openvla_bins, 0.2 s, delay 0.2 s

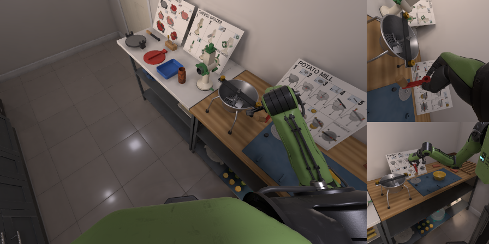R 365 -59 607, 53 45 72, 13 -88 45, 9, tips 16 31 124, 15 65 125, 7 44 65, -10 37 62. Base. Camera 1633, 0 -52 -85

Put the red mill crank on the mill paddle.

121 119 134 146 118 148 0 128 128 128 128 128 128 128 128 128 128 128 128 128 128 128
